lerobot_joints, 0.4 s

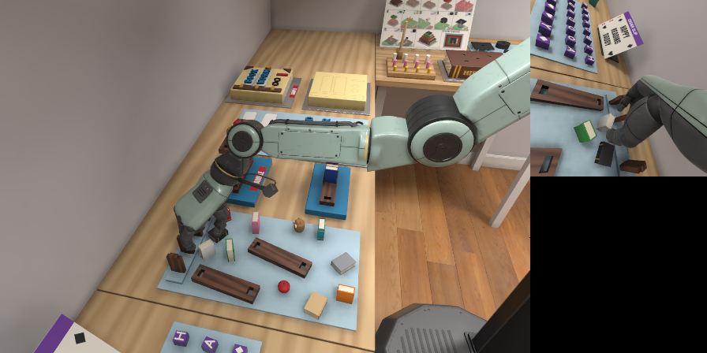R joints 6 35 53 26 -58 -61, 787 8 76, 13 -11 -99, 73 69 2, 28, tips 19 23 149, 19 89 150, 8 52 89, -13 49 80. Torso joints 799. Camera 582 487 690, 9 -75 -66, -100 -9 -3
{"j1.pos": 6.1, "j2.pos": 35.2, "j3.pos": 52.8, "j4.pos": 26.4, "j5.pos": -58.0, "j6.pos": -60.9, "grip.pos": 25, "thumb_x.pos": 19.4, "thumb_y.pos": 23.1, "thumb_z.pos": 148.7, "index_x.pos": 19.4, "index_y.pos": 89.4, "index_z.pos": 150.1, "middle_x.pos": 8.1, "middle_y.pos": 51.9, "middle_z.pos": 89.0, "ring_x.pos": -13.4, "ring_y.pos": 48.8, "ring_z.pos": 79.7, "t1.pos": 799.3}

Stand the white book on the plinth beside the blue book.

{"j1.pos": 6.2, "j2.pos": 35.4, "j3.pos": 51.4, "j4.pos": 27.1, "j5.pos": -57.2, "j6.pos": -62.1, "grip.pos": 20, "thumb_x.pos": 19.4, "thumb_y.pos": 28.1, "thumb_z.pos": 147.7, "index_x.pos": 19.4, "index_y.pos": 84.4, "index_z.pos": 149.1, "middle_x.pos": 8.0, "middle_y.pos": 52.1, "middle_z.pos": 88.4, "ring_x.pos": -13.4, "ring_y.pos": 48.8, "ring_z.pos": 78.7, "t1.pos": 799.3}
